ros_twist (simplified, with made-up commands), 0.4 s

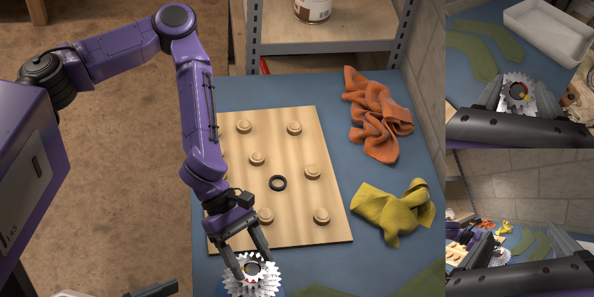R 505 -168 356, 73 68 -7, 69 -72 9, 94. L 560 54 154, 61 -47 -64, -61 -79 0, 59. Base. Camera 673 -536 1210, -18 62 -76, 96 28 0

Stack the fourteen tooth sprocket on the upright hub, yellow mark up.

right_twist: {linear: {x: 0.000, y: 0.000, z: 0.000}, angular: {x: 0.00, y: 0.00, z: 0.00}}
right_gripper: {position: 0.094}
left_twist: {linear: {x: 0.001, y: 0.001, z: -0.020}, angular: {x: 0.00, y: 0.00, z: 0.00}}
left_gripper: {position: 0.049}
cmd_vel: {linear: {x: 0.000, y: 0.000}, angular: {z: 0.000}}
